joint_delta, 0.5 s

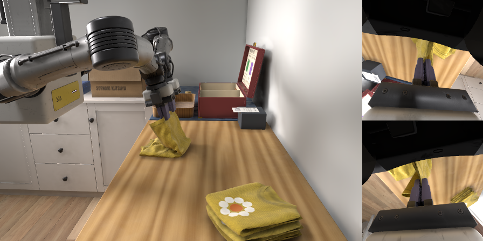R joints 108 23 -107 118 85 -76 12, 450 -42 143, 25 -3 -97, 96 -12 25, 3. L joints 106 28 -106 118 84 -74 -6, 462 64 143, 24 -3 -97, -96 12 -25, 3. Torso joints 341. Base. Camera 575 -971 427, -7 95 -31, 100 7 -1

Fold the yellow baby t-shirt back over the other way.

R499500501497505500496498 L500500500500501500500497 B500500500
